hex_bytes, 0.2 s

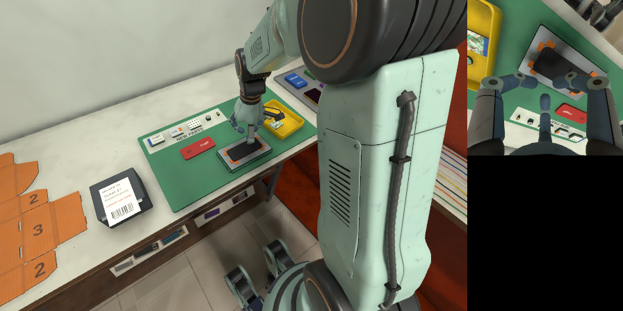R 48 526 470, 1 100 1, -82 1 -57, 27, tips 0 -21 133, 18 11 133, -18 11 132. Base. Camera 1384, 0 81 59, 100 0 0

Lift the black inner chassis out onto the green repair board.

89399C8018137F7834CFE800800800800800800800800800800800800
